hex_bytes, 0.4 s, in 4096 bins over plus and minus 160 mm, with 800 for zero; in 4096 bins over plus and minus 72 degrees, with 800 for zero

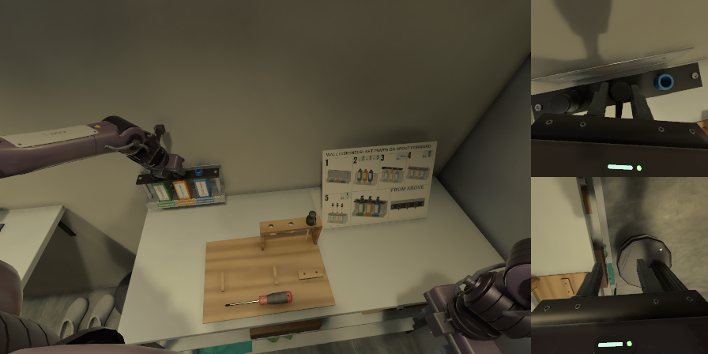R 342 579 104, 5 100 1, 11 0 -99, 50. L -304 591 576, 7 88 46, 99 0 -15, 31. Base. Head 16 47. Camera 810, 0 73 68, 100 0 0

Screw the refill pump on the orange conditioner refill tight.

7FF7F78018008008008B38037E580F60F801B9EC0C800800800800800
